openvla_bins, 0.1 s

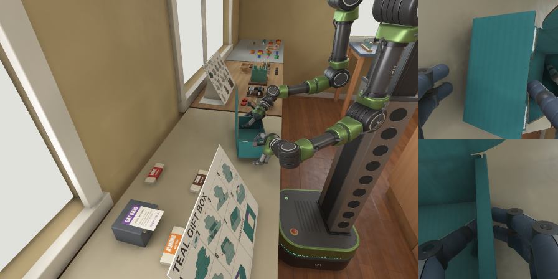R 195 -84 1311, -67 58 46, 6 -57 82, 3, tips 0 -11 144, 12 10 145, -12 9 145. L 217 52 1039, -31 28 91, 1 -96 29, 88, tips 0 55 145, 12 -52 147, -12 -49 147. Base. Camera 1554, -3 -82 -57

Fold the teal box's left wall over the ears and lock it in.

128 128 128 128 128 128 0 128 128 128 128 128 128 128 128 128 128 129 129 128 128 128 181 128 128 128 128 128 128 128 128 128 128 128 128
